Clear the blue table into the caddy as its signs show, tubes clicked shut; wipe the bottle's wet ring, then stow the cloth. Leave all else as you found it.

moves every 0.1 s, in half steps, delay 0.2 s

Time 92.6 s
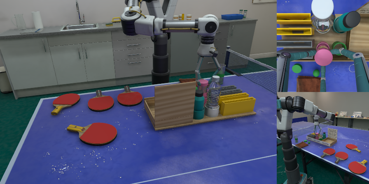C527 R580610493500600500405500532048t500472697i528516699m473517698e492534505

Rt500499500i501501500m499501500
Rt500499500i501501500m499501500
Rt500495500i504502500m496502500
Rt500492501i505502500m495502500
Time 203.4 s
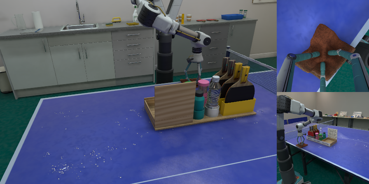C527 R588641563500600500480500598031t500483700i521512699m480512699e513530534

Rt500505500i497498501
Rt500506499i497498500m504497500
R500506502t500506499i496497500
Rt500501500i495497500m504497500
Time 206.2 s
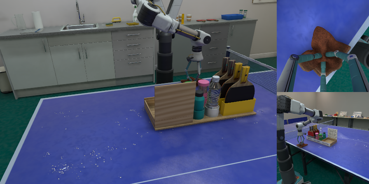C527 R588638563500600500480500598013t500491698i513508698m488509699e512528533

R500448502500506502500
R498466500502512502500
R491478494502522500500
R480482485500530500500
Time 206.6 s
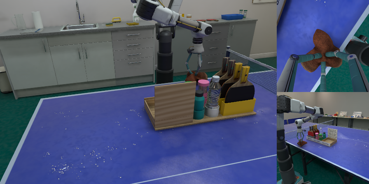C527 R588625562500600500481500598013t500491698i513508698m488509699e511520531

R459482469500538500500
R438484455500544500500
R422484443500548500500
R411488435500548500500
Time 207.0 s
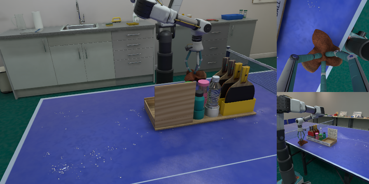C527 R583622559500600500499500600013t500491698i514507698m489509699e503518530

R403490427500548500500
R399494425500548502500e383480511
R395496424500550502500e384480517
R395498424500550502500e387484524
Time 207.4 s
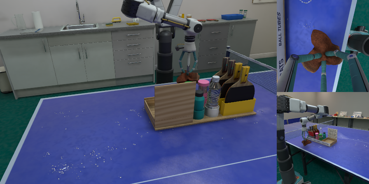C527 R569620548500600500526500597013t500491698i514506698m490510699e485516531

R395500424500550502500e390486528
R397502426500548500500
R400504431500548500500
R407508436500548500500
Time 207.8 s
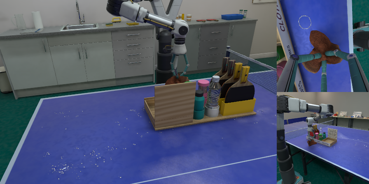C527 R553620537500600500549500587013t500491698i515505698m491510699e471514534

R418512444498548502500
R433514454498546502500
R455514468498540502500
R475514482500534500500
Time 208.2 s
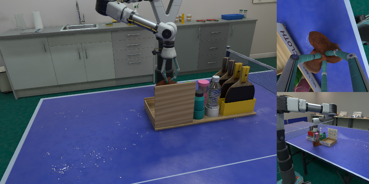C527 R536622524500600500573500568013t500492698i515504698m492511698e455514540

R489518492500524500500
R496524499
R500542502e508518499
R502558502e512524498
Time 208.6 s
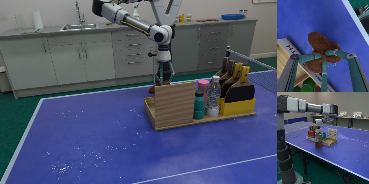C527 R531625521500600500584500554013t500492698i516504698m492511698e453515542

R502560502
R504552503
R502530502
R502514502498502500500
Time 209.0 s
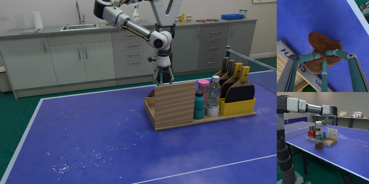C527 R531634521500600501585500552013t500492698i516504698m493511698e456520541

hold
hold
R502498502500500500500
hold
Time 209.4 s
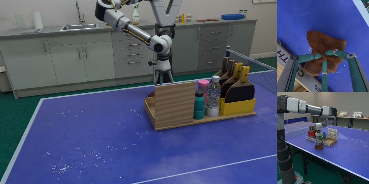C527 R531637521500600500585500552013t500492698i516504698m493511698e456521541

hold
hold
R500502502
R500510502
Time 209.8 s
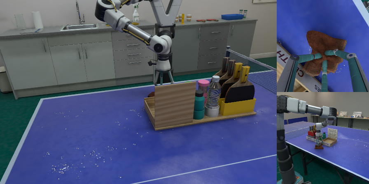C527 R531637521500600500585500552013t500492698i516504698m493511698e456521541

R500516502
R502520502
R497518506
R488512514
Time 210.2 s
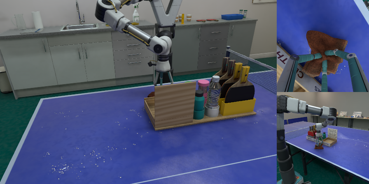C527 R531639521500600500585500552013t500492698i516504698m493511698e457522541

R471504517
R453500513
R446502497
R451504476
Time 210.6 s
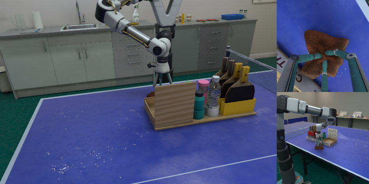C527 R528641522500600500585500552013t500492698i516504698m493511698e454522543

R466504458
R491502446
R515502448
R537504460
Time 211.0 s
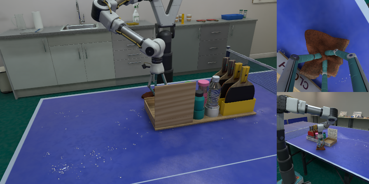C527 R521641519500600500585500552013t500492698i516504698m493512698e450522545

R552502480
R558502505
R550502530
R532502550
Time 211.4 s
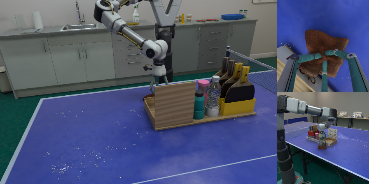C527 R526641512500600500586500552012t500492698i516504698m493511698e457523542

R509502558
R483504556
R461504542
R446504521
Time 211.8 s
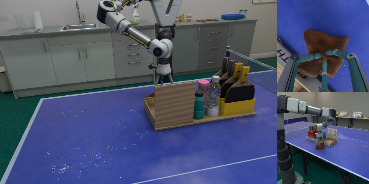C527 R531641517500600500585500552012t500492698i516504698m493511698e458524541

R444504497
R454504472
R471504457
R487504453
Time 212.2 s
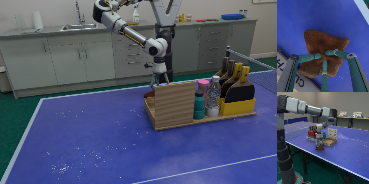C527 R523641521501600500585500552012t500492698i516504698m493512698e450523545

R500504464
R504504478
hold
hold
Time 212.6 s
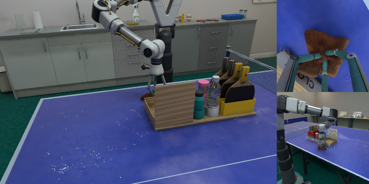C527 R521641514500600500585499552012t500492698i516504698m493512698e451523545

hold
R500486500
R500472500
R500446500
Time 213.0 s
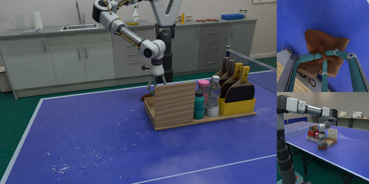C527 R521641514500600500585500552012t500492698i516504698m493512698e451523545

R502420502
R504392503
R504380503
R502382502e474446508
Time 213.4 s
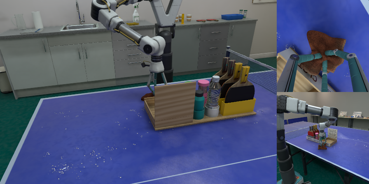C527 R521635513500600500585500552013t500492698i516504698m493512698e449520545

R502392500502502500500e479450507
R504412487502506500500
R509432469502510500500
R516452438500512500500
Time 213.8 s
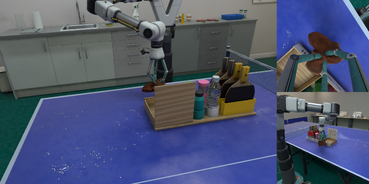C527 R521616513500600500586500552013t500492698i516504698m493512698e445511546

R521466410500514502500
R526478389500516502500
R528488377500518502500
R531498373498518500500
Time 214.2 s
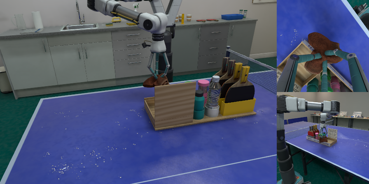C527 R523607505500600501589499546013t500492698i516504698m493512698e448508544

R531504375498518500500
R527510387498518500500
R522514404498516500500
R518516430496514499500
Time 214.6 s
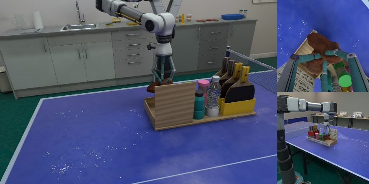C527 R527606484500600501593500537013t500492698i516503698m493512698e461510537

R511516457496512499500
R505512481
hold
hold
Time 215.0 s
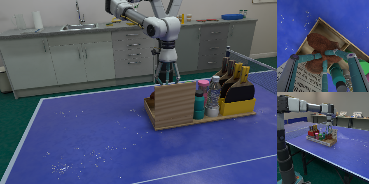C527 R531609470500600501596499530013t500492698i516503698m494512698e472513533

hold
R502496502
hold
R501502504
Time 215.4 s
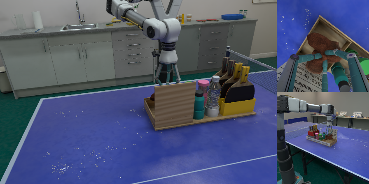C527 R531610469500600500596499528013t500492698i516503698m494512698e472514533

R501514508
R500532512
R500552514
R500566512e514532500
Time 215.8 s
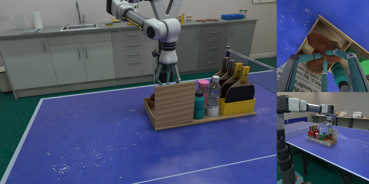C527 R531611469500600500596500528013t500492698i516503698m494512698e472514533

R500576510
R501574504
R501566504
R502554502
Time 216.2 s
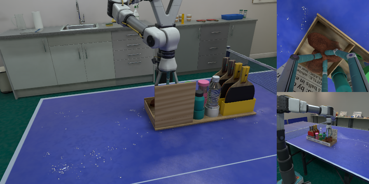C527 R530622471500600500596500528013t500492698i516503698m494512698e475520534

R502542502
R502528502t500514495i478493492m513484493
R501516504t500499499i490501497m500492498
R502506502t500483501i505509500m485501501
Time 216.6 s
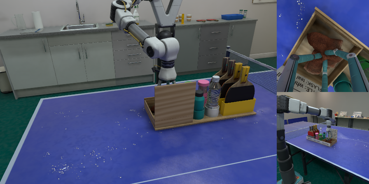C527 R530631471500600500596500528013t500492698i516503698m494512698e477524534

Rt500477501i510513501m480504501
Rt500478501i513513501m480506501
R502498502t500490501i509507501m490504501
Rt500499500i503501500m497501500
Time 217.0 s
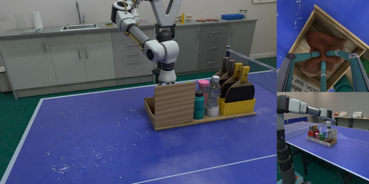C527 R530633471500600500596500528040t500473699i523513699m478513699e478525534

Rt500502500i499499500m501500500
hold
Rm501500500
hold
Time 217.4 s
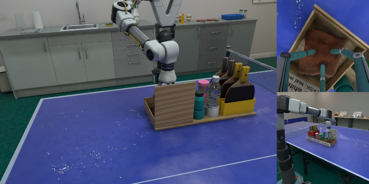C527 R530634471500600500596500528052t500468699i528516699m472516699e478525534

hold
R501482504
R501462504
R502432502
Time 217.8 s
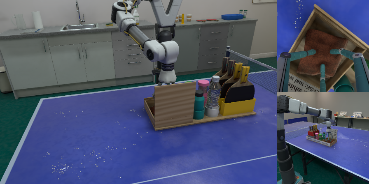C527 R530634471500600500596500528051t500468699i527516699m472516699e478525534

R499410504
R498392514
R495384528
R492384549
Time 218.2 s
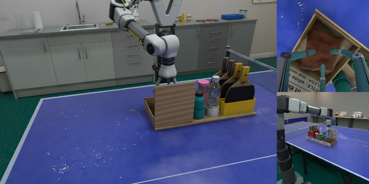C527 R530623471501600500596500528051t500468699i527516699m472516699e473518534

R489394567
R487410581
R486428583
R488446571
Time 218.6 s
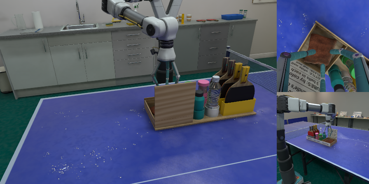C527 R529607477500600499596500528051t500468699i527516699m472516699e465511535

R491462553
R494478534
hold
hold
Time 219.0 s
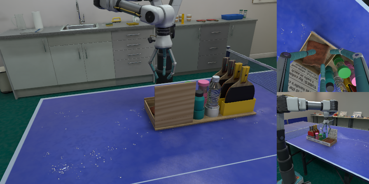C527 R527597489501600499596500528051t500468699i527516699m472516699e455505539

hold
hold
hold
hold
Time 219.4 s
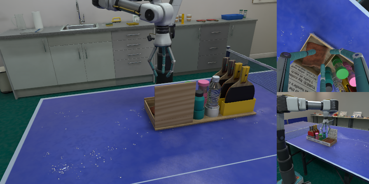C527 R526596491500600500596500528051t500468699i527516699m472516699e454505540

hold
hold
hold
hold
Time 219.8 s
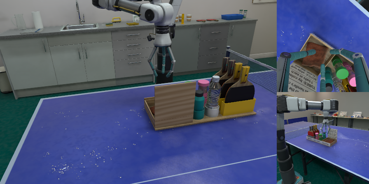C527 R526596491500600500596500528051t500468699i527516699m472516699e454505540

hold
hold
hold
hold
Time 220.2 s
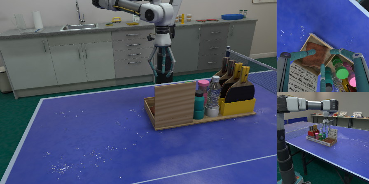C527 R526596491500600500596500528051t500468699i527516699m472516699e454505540

hold
hold
hold
hold
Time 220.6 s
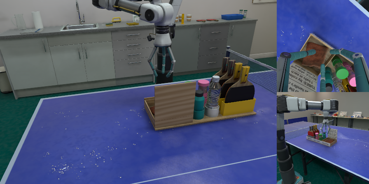C527 R526596491500600500596500528051t500468699i527516699m472516699e454505540

done
